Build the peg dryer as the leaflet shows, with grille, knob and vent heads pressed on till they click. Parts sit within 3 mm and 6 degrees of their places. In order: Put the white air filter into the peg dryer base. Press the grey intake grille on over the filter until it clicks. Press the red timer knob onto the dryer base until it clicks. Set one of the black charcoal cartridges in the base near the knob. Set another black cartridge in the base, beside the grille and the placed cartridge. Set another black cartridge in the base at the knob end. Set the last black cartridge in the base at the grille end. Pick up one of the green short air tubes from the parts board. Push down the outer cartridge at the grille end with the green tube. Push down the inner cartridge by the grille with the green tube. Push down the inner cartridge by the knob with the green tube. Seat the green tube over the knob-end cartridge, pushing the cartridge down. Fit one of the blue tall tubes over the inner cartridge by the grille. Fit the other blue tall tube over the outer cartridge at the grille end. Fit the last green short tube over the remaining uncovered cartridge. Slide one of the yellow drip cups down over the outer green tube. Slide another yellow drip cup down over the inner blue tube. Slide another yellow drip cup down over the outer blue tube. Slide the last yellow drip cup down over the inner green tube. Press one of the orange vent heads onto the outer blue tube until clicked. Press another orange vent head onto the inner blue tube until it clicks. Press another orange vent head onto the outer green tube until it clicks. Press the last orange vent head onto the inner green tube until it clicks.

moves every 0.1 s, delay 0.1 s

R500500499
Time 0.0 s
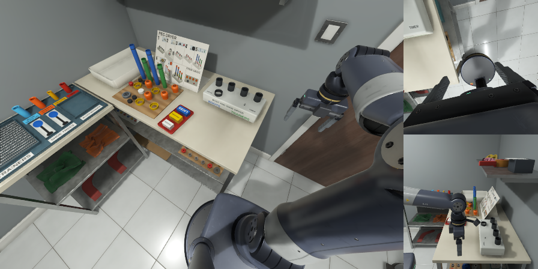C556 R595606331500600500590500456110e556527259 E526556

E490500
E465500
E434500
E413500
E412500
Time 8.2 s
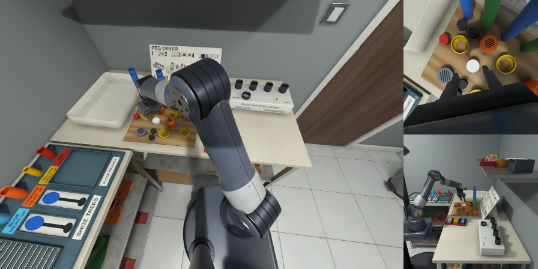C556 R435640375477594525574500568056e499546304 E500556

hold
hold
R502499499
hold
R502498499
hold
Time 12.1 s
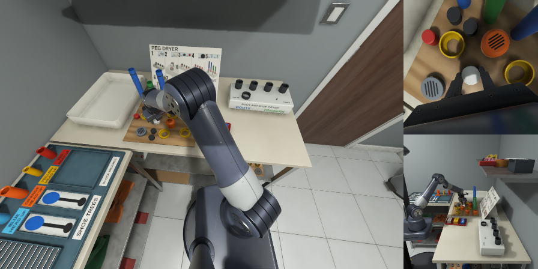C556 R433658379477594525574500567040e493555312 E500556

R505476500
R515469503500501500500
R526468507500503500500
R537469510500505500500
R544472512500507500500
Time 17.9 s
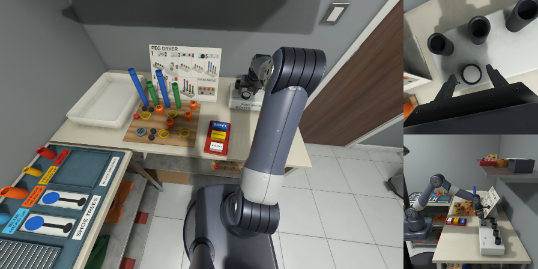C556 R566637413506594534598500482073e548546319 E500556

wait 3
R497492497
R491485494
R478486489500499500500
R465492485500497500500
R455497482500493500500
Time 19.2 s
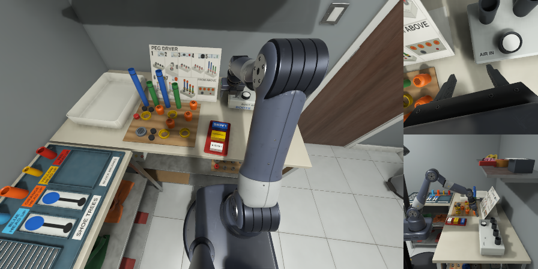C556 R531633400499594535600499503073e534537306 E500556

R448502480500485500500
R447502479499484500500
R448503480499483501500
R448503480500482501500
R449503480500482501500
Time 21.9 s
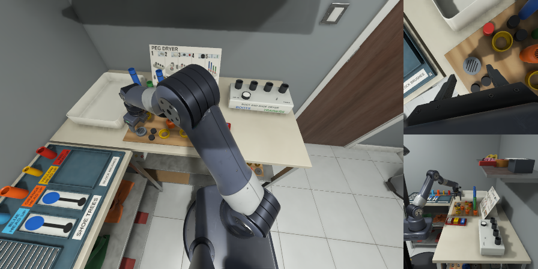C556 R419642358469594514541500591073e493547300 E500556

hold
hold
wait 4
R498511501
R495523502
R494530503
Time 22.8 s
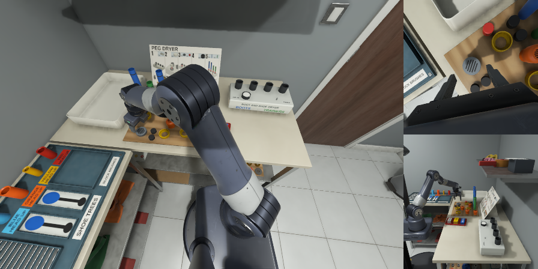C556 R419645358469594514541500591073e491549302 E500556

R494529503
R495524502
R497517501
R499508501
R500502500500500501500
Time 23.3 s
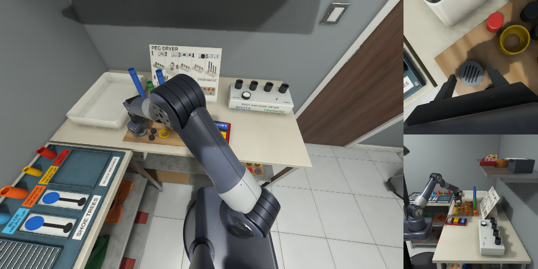C556 R416658360469594514541500591073e486556306 E500556

hold
hold
R501499500500500500460
R501499500500500500460
R501499499500500500460
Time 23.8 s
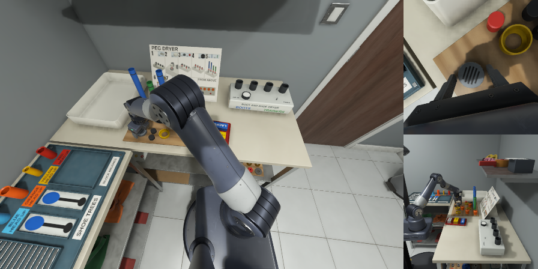C556 R416658360469594514541500591072e486556306 E500556

R501499499500500500460
R501499499500500500490
R501499500501500500490
R501499500501500500490
hold
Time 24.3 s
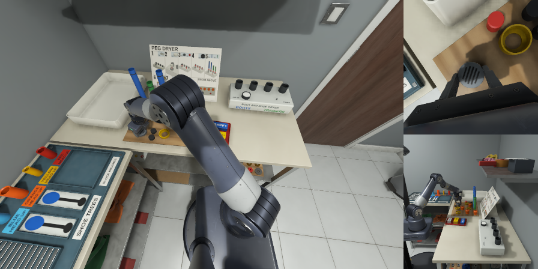C556 R416658360469594514541500591057e486556306 E500556

R501499499
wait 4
R502489500
R504478501
R513472504500502500500
R524471508500505500500
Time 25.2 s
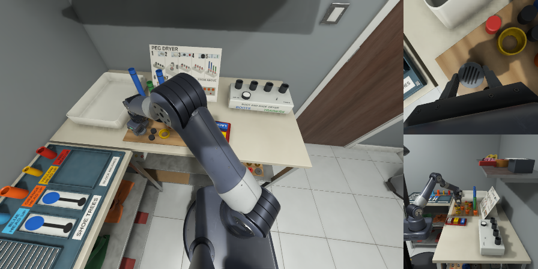C556 R416654360469594514541500591057e488553304 E500556

R536471513500510500500
R543474516500514500500
R546479517500517500500
R546484517500518500500
R543488516500518500500
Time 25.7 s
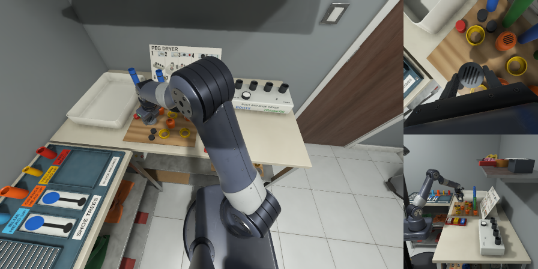C556 R438639368473594521561500579057e503542301 E500556

R541491515500518500500
R540493514500518500500
R539493514500518499500
R538494513500518499500
R537494513500518500500
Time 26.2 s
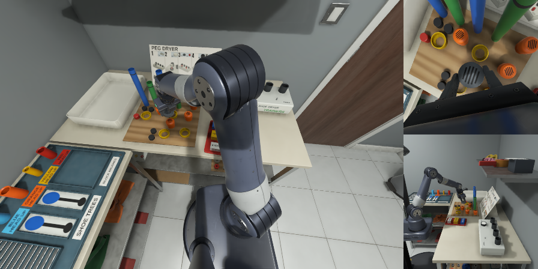C556 R457635376480594528582500557057e511538299 E500556

R537495513500518500500
R536495512500518500500
R535496511500518500500
R534496511500518500500
R534496512500518500500
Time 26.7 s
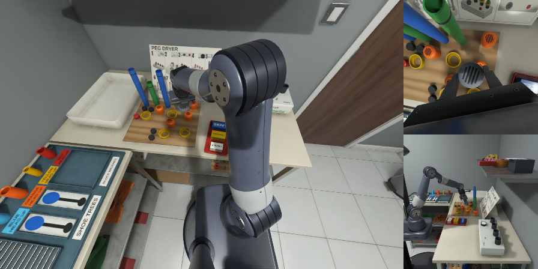C556 R479633383492594533598501522057e518536299 E500556

R535496512500518499500
R535497511500518499500
R534497511500518500500
R535497511500519500500
R535497511500518500500
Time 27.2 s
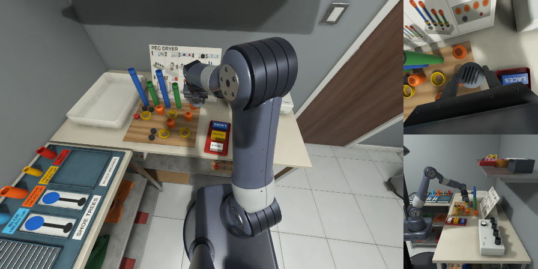C556 R495631389503594534600500491057e521536301 E500556

R535497511500518500500
R535497511500518499500
R535497511501518499500
R536497511501518500500
R537498511500518500500
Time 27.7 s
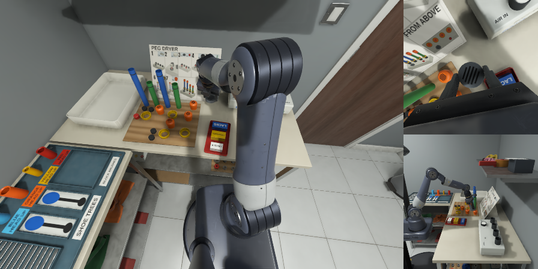C556 R514630396514594531591500458057e525537305 E500556

R538498511500518500500
R540498512500518500500
R542498513500518500500
R544499514500518499500
R546499514500517499500
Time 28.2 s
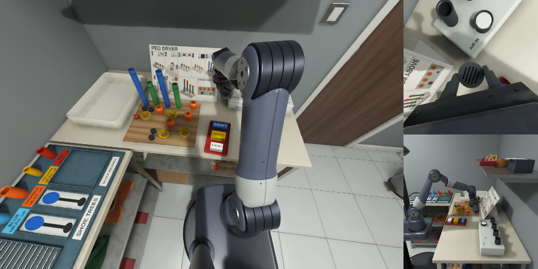C556 R535629402523594524571500429057e531541312 E500556

R547500514500516500500
R546501514501515500500
R540503512501512500500
R532505510500509500500
R523507507
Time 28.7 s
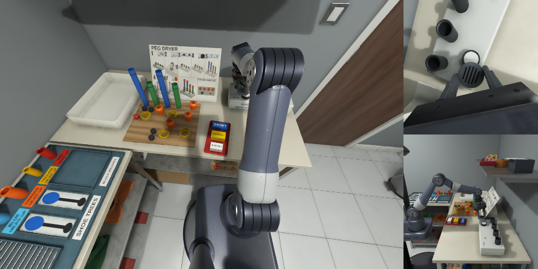C556 R559630410529594516547500412057e539548321 E500556

R514507504
R507504501
hold
hold
hold
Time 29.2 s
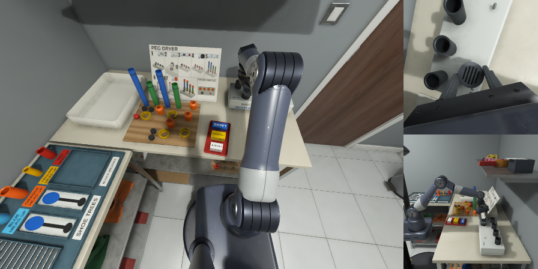C556 R567633413530594515544500410057e542551325 E500556

hold
hold
R499499499
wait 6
R500504499500501500500
R500508499
R500508499
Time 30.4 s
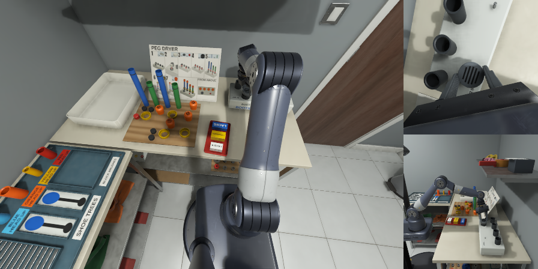C556 R566634413530594515543500410057e542551325 E500556

R500505499
R501505499
R501506499
R500507499
R500508499
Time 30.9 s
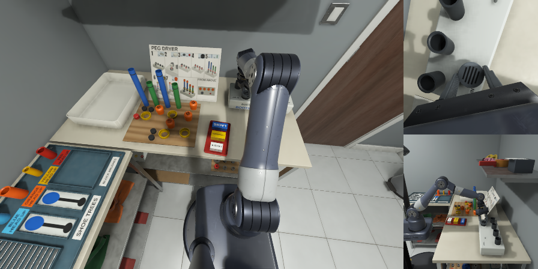C556 R566639413530594514543500410057e542553326 E500556

R500511498
R500515498
R500519498
R500522499
R500523499
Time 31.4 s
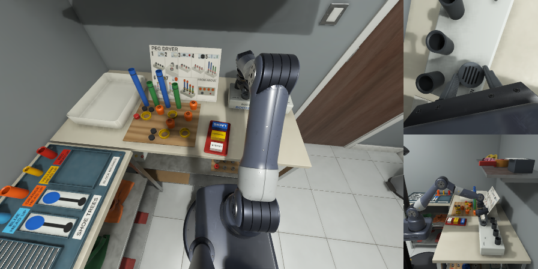C556 R566639414531594516543501410057e542553327 E500556

hold
hold
R500517499
R500511499
R500504499
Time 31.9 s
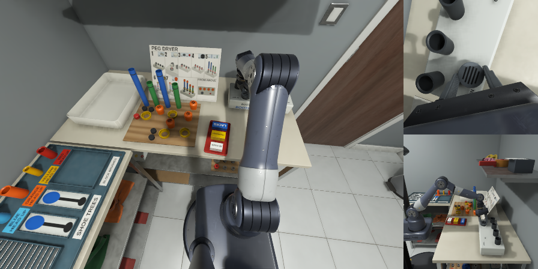C556 R566639414532594516543501410057e542553327 E500556

R500498499
R500497499
hold
hold
R500497499500500500515
hold
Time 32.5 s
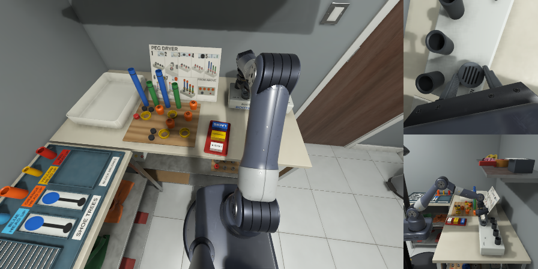C556 R566639413531594515543501410057e542552326 E500556

hold
hold
hold
hold
R497491498
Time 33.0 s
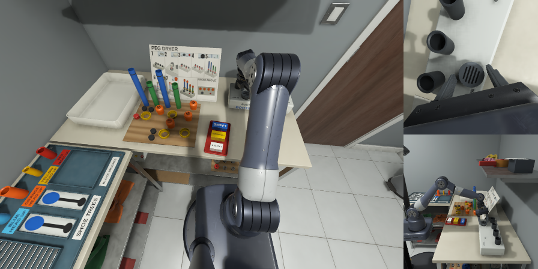C556 R566638413531594515543501410072e542552326 E500556

R492483496
R479483493500498500500
R466490490500495500500
R456494488500490500500
R449497487500485500500
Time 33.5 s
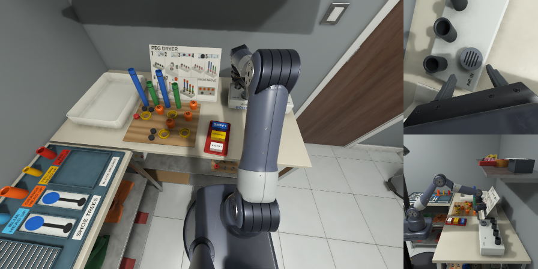C556 R555632410530594517548500412072e538549322 E500556

R450499488500483500500
R453500489500482500500
R456500489500482500500
R459501489500482501500
R461501490500481501500
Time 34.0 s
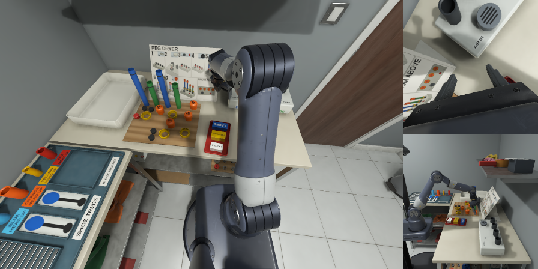C556 R528632404523594526574500433072e529543314 E500556

R462502491499481500500
R464502491500482500500
R465501491500482501500
R466501491500482501500
R465502491500482500500
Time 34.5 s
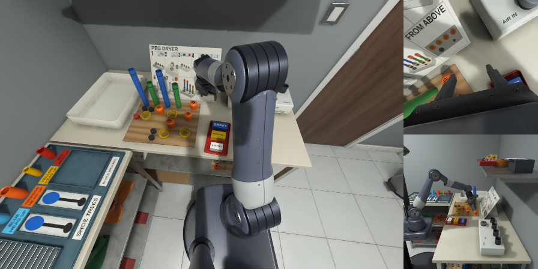C556 R508633399513594532593500463072e523540309 E500556

R466502491500482500500
R467502492500482500500
R467502492500481501500
R467502492500481501500
R468501492500482500500
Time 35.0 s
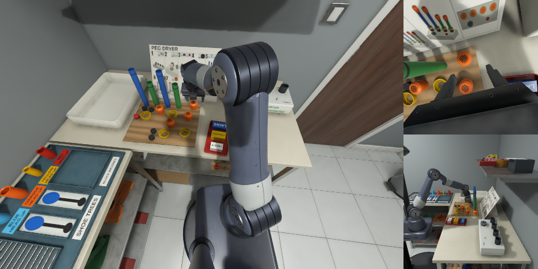C556 R489635395501594534600500498072e518540307 E500556

R467502492500482500500
R466502492500482500500
R467502492500482501500
R467502492500482501500
R467501493500482500500
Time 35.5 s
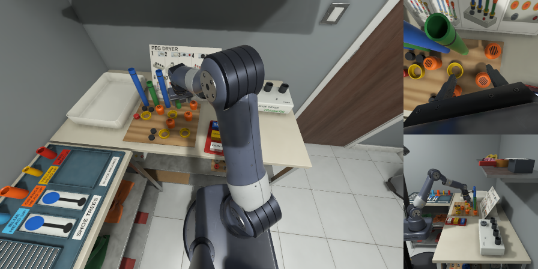C556 R470636391489594533595500532072e513541307 E500556

R465501493500481500500
R465502493500481501500
R465502493500482501500
R463502493500482500500
R462502494500482500500
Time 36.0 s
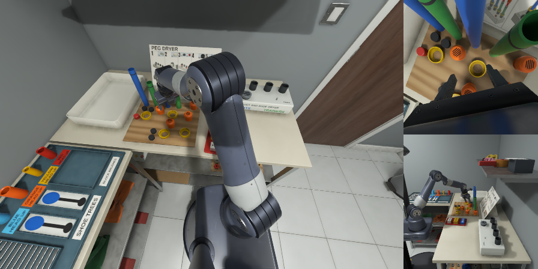C556 R450638388479594527578500563072e506545309 E500556

R461502494500481500500
R459502494500481501500
R457503495500482501500
R455503497500483500500
R453503498500483500500
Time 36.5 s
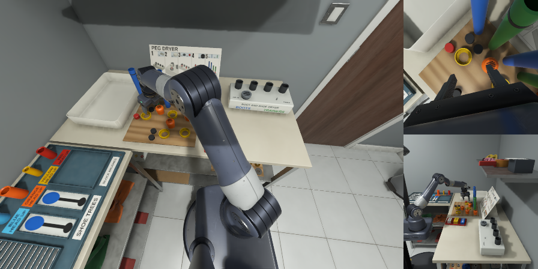C556 R427639385471594518551500586072e496554313 E500556

R458502499500486501500
R465501500500489501500
R475501500500493501500
R483501500501496501500
R492499500501498500500
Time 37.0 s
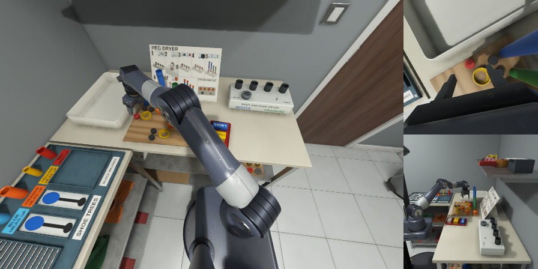C556 R408641385468594511532500595072e484570318 E500556

R498498500500499500500
hold
hold
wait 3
R502498500
hold
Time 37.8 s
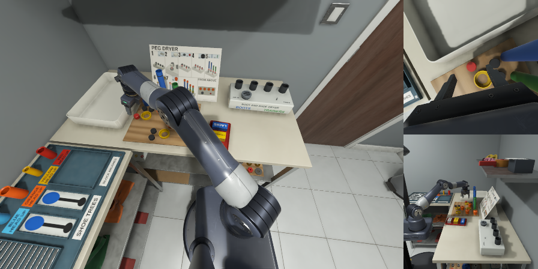C556 R406641386468594511531500595072e482573319 E500556

hold
hold
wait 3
R498511500
R496523500
R494530501
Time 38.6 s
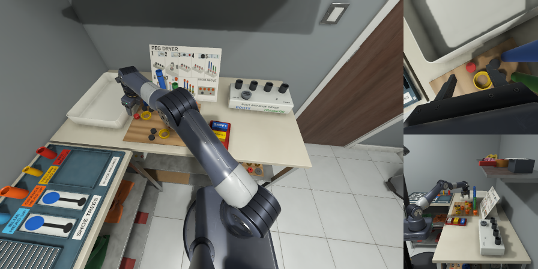C556 R405644386468594511531500595072e482574319 E500556

R494529501
R495524501
R496517500
R499508500
hold
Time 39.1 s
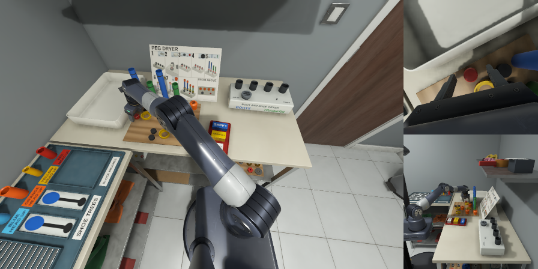C556 R402657387468594510531500595072e479582321 E500556

hold
hold
R501499499500500500460
R501499499500500500460
R501499499500500500460
R501498499500500500460
